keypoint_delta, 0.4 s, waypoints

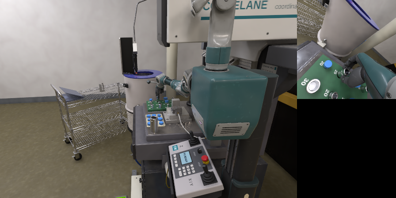R 71 538 1442, 1 100 0, -7 0 100, 19, tips 16 29 124, 24 62 126, 6 62 126, -10 43 57, -22 42 52. Base. Camera 610, -1 36 93, 100 3 0

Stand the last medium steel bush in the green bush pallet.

R502499498498500515500500485t500506499i500496499m500497499r500499501l501499501 B500500500
